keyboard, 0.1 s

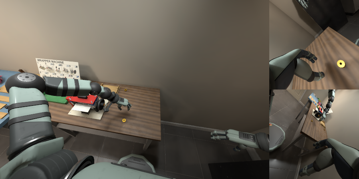R 430 497 93, 0 100 0, -81 0 58, 79, tips 13 -7 104, 20 85 106, 5 85 105, -9 34 55. L -74 583 325, -1 100 0, -100 0 -8, 41, tips 13 -12 105, 20 -66 106, 5 -66 105, -8 -34 56. Base. Camera 685, 0 75 66, 100 0 0

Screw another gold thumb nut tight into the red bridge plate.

L> a3 f12 s12 e2
